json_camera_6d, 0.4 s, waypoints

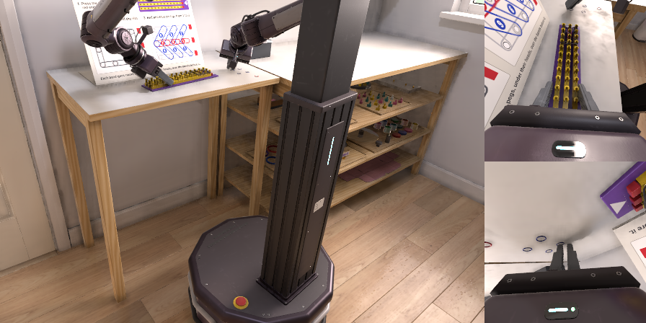R -43 -371 1407, -21 28 94, -96 -21 -16, 7. L -260 -274 1211, 47 35 81, 71 40 -58, 50. Base. Camera 1216, 7 -86 -51
{"right": {"position": [-0.043, -0.371, 1.407], "rotation": [-0.154, 0.938, -0.312, -0.964, -0.211, -0.159], "gripper": 0.007}, "left": {"position": [-0.260, -0.274, 1.211], "rotation": [0.529, -0.847, 0.055, 0.706, 0.403, -0.582], "gripper": 0.050}, "base": [0.000, 0.000, 0.000]}

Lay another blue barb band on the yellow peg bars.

{"right": {"position": [-0.045, -0.369, 1.408], "rotation": [-0.033, 0.954, -0.297, -0.996, -0.056, -0.070], "gripper": 0.009}, "left": {"position": [-0.258, -0.262, 1.214], "rotation": [0.538, -0.839, 0.077, 0.707, 0.400, -0.582], "gripper": 0.050}, "base": [0.000, 0.000, 0.000]}
